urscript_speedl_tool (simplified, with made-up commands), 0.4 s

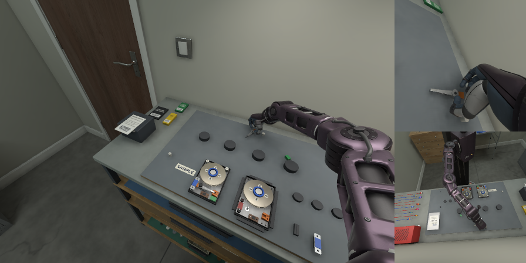R 259 503 552, 0 100 0, -24 0 97, 12, tips 14 22 90, 15 56 92, 5 36 62, -8 34 55, -18 32 50. Base. Camera 1371, 0 68 73, 100 0 0

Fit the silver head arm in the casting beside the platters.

speedl(in_tool([0.003, -0.001, 0.018, -0.02, 0.00, 0.00]), a=5)
rq_move(218)
set_thumb([0.000, 0.000, 0.000])
set_index([0.000, 0.000, 0.000])
set_middle([0.000, 0.000, 0.000])
set_ring([0.000, 0.000, 0.000])
set_little([0.000, 0.000, 0.000])
set_base([0.000, 0.000, 0.000])
